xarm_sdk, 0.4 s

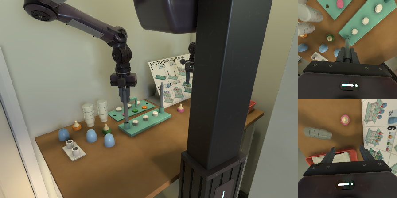R 402 -374 155, 0 0 -100, 100 6 0, 78. L 354 84 181, 0 0 -100, -61 -80 0, 18. Base. Camera -421 395 556, 79 -45 -41, -50 -87 -1
right.set_servo_cartesian([402.0, -373.8, 155.4, -180.0, -0.3, 93.2])
right.set_gripper_position(605)
left.set_servo_cartesian([354.3, 84.4, 180.9, 180.0, -0.1, -37.2])
left.set_gripper_position(140)
base.move(0.0, 0.0, 0.0)

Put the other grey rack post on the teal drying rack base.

right.set_servo_cartesian([402.0, -373.9, 155.4, -180.0, -0.2, 93.2])
left.set_servo_cartesian([354.8, 81.8, 179.5, 179.9, -0.1, -37.2])
left.set_gripper_position(9)
